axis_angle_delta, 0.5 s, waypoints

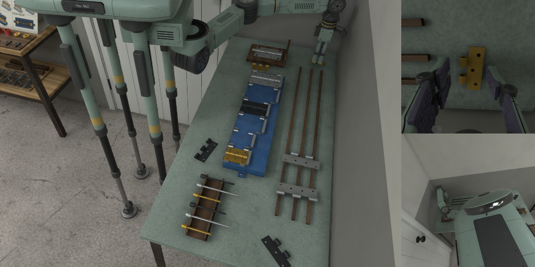R 758 357 38, -1 -7 -100, 17 98 -7, 50. Base. Camera 412 -936 869, -10 66 -75, 99 15 0

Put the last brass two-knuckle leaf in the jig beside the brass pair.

position: 0.0 0.3 -1.9; rotation: 0.00 -0.01 -1.00 2.7; gripper: 2.9
